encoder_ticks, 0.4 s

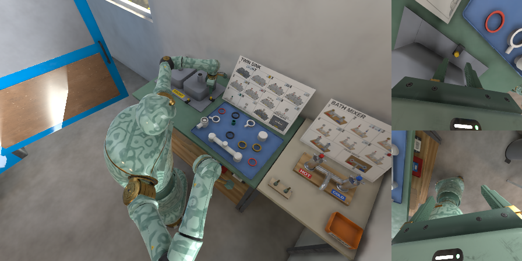R joints 137 50 -87 126 -99 123 -143, 365 -189 292, 0 0 -100, 0 -100 0, 110. L joints 81 102 -71 101 126 -103 18, 361 582 109, 0 0 -100, -24 -97 0, 40. Torso joints 218. Base. Camera 367 -426 1067, -8 56 -83, 100 9 -3
3604,2617,1053,3485,925,3449,419,110,2964,3209,1238,3201,3482,879,2257,40,218,0,0,2048

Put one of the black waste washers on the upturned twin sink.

3604,2617,1054,3485,926,3449,420,110,2934,3039,1315,3171,3465,795,2603,72,218,0,0,2048
